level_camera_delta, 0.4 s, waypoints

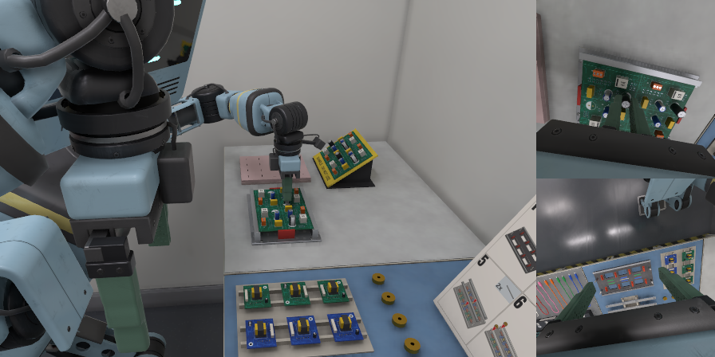R -99 224 250, 0 100 0, -10 0 100, 110. L 52 513 888, 1 100 0, 10 -1 -100, 15. Base. Camera 570, 0 47 88, 100 -1 0

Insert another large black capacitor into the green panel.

R500500500 L498501499500500500494 B500500500
